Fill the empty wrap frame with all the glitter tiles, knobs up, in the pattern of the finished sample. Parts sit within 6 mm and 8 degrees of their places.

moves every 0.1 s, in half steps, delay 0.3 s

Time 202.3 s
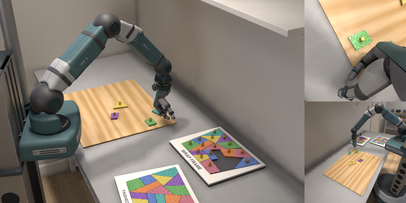C527 R507729659546580461440560553014t518513626i519543618m505540564e456610621

R402500575488424515500
R404498573490424515500
R407496572490424515500
R409496573490424515500
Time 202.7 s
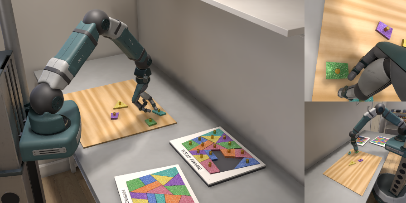C527 R485729676554583484417556505014t518513626i519543618m505540564e445610631

R413498572489428517500
R416498571491430518500
R428504563492440516500
R444512552493452512500
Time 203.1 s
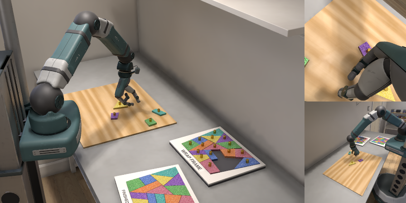C527 R465729692547588506422545456014t518513626i519543618m505540564e434614641

R466516534497470509500
R486516516498486506500
R496510505499496502500
hold
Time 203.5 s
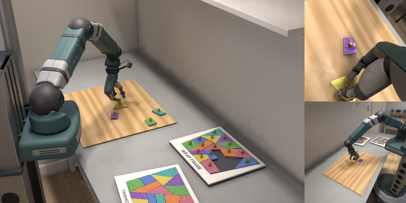C527 R450730705532593517442533426014t518513626i519543618m505540564e426622649

hold
hold
hold
R498506499
R498512499
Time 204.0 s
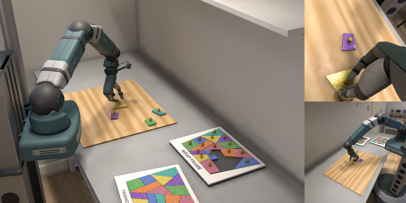C527 R448732707530594517444532423014t518513626i519543618m505540564e425625651

R498516499
R500518500
R500516500
R500510500
hold
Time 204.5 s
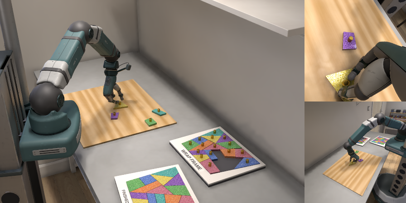C527 R448734707530594517444532423014t518513626i519543618m505540564e425626651

hold
hold
Rt501510499i500499499
hold
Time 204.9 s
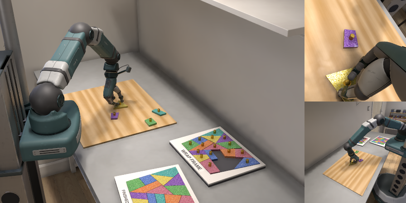C527 R448737707530594517444532423014t518513626i519543618m505540564e425628652

Rt501509500i500499499
Rt501507500i501498499
Rt500508499i501497498
Rt501508499i501496498
Rt502507499i500495497
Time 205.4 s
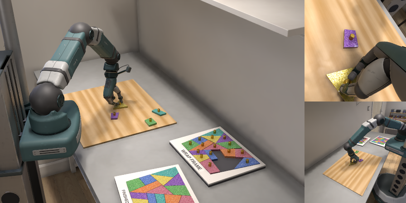C527 R448736707530594517444532423006t519520625i519543617m505540564e425628652

hold
hold
R504486495501504498500
R511470487501510496500
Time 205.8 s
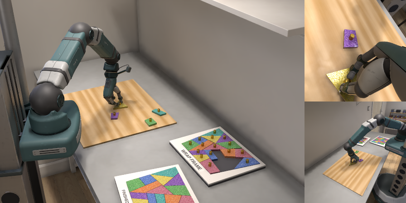C527 R448736707530594517444532423005t520522626i521543617m505540564e425628652

R529452468505524493500
R547444449506540489500
R566454431507556486500
R579472419508568484500
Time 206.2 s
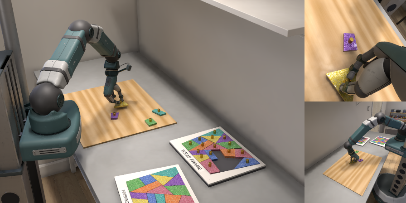C527 R450733705533593517441534427005t520522626i521543617m505540564e426625650

R586488412509574482500
R588498413509578482500
R590502414508580484500
R593502415510580485500
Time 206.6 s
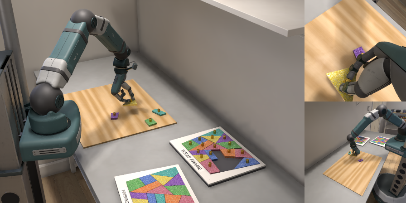C527 R465724689548588505421545459005t520522626i521543617m505540564e432612640

R596502414510582485500
R597500412509584486500
R599500411509584486500
R604500410511584487500
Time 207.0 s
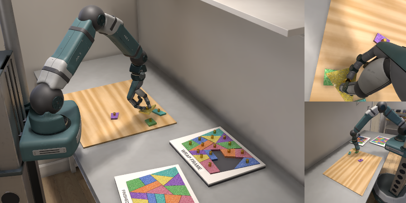C527 R485724670554582480418556511005t520522626i521543617m505540564e442606630

R604498409511586487500
R606498405511586487500
R606498403513584488500
R608498399513584488500
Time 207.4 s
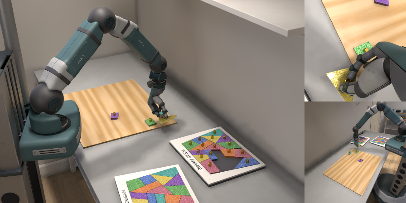C527 R506725650541580456447560559005t520522626i521543617m505540564e452604619

R609496397513582488500
R610496394514582486500
R609496391516582487500
R606496388516580487500
